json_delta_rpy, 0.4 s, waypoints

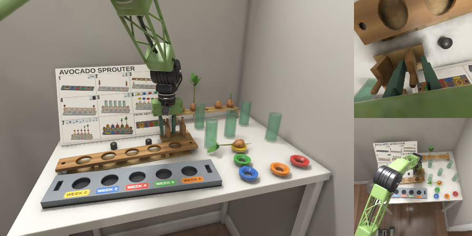R 1004 -51 26, 0 0 -100, -46 89 0, 36. Base. Camera 323 -252 402, 89 21 -40, 23 -97 -1

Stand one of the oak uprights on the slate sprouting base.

{"arm": {"position": {"x": 0.0, "y": 0.0, "z": -0.1}, "grip": 0.01}, "base": {"forward": -0.1, "left": -0.2, "turn_left": 0.0}}
